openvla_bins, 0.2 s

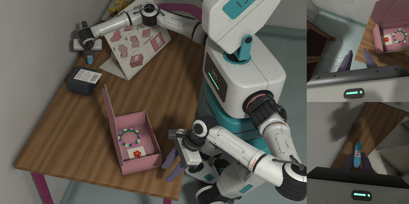R -322 -239 1901, -10 20 97, 99 -2 11, 27. L 51 247 1318, -42 67 62, -26 -74 62, 43. Base. Camera 1247, 0 -71 -70

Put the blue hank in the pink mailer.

135 110 92 123 131 155 51 128 128 128 128 128 128 85 128 128 128
